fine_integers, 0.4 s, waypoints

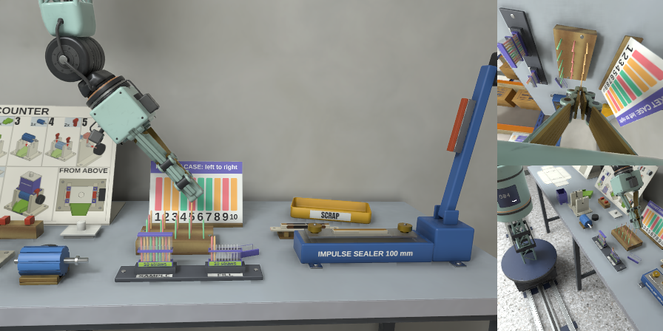R 665 518 114, 65 0 -76, 1 100 1, 3. Camera 698 -339 332, 10 98 -19, 100 -9 3
66511,51808,11445,91,24398,39,315

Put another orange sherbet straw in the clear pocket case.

68474,45800,15977,116,24420,6,444
